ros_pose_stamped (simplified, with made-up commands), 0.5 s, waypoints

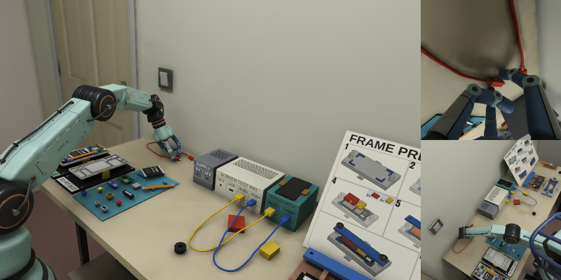R 635 178 12, 20 -38 -90, 42 -80 43, 36, tips 0 28 102, 21 13 146, -22 12 146. Base. Camera -98 -731 565, 68 64 -37, 70 -71 6
pose: {position: {x: 0.6354, y: 0.1777, z: 0.0121}, orientation: {x: 0.947, y: 0.235, z: 0.052, w: 0.212}}
gripper: {position: 0.0361}
thumb: {thumb_x: 0.0000, thumb_y: 0.0282, thumb_z: 0.1024}
index: {index_x: 0.0215, index_y: 0.0126, index_z: 0.1461}
middle: {middle_x: -0.0218, middle_y: 0.0123, middle_z: 0.1460}
base: {forward: 0.0000, left: 0.0000, turn_left: 0.000}

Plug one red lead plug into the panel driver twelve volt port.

pose: {position: {x: 0.6354, y: 0.1778, z: 0.0122}, orientation: {x: 0.948, y: 0.233, z: 0.052, w: 0.212}}
gripper: {position: 0.0064}
thumb: {thumb_x: 0.0000, thumb_y: 0.0281, thumb_z: 0.1020}
index: {index_x: 0.0032, index_y: 0.0023, index_z: 0.1387}
middle: {middle_x: -0.0036, middle_y: 0.0026, middle_z: 0.1386}
base: {forward: -0.0001, left: 0.0001, turn_left: 0.000}
